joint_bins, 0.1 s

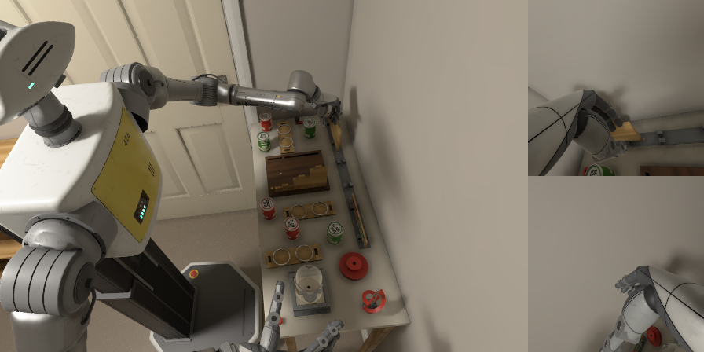R joints -13 35 20 136 -119 49 -83, 476 -256 1266, 54 84 1, 78 -49 -38, 104, tips 9 -10 133, 25 112 135, 7 113 135, -11 113 131. L joints 12 49 -17 97 25 -65 55, 621 499 984, 3 -10 -99, -89 -46 2, 25, tips 15 -30 134, 25 -71 136, 6 -71 135, -11 -72 131. Torso joints 925. Base. Camera 464 -420 1894, -8 60 -80, 99 0 -11

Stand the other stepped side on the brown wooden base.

128 128 128 128 128 128 128 255 128 128 128 128 128 128 128 128 128 128 128 128 132 133 124 118 141 139 109 62 128 128 128 128 128 128 128 128 128 128 128 128 128 128 128 128
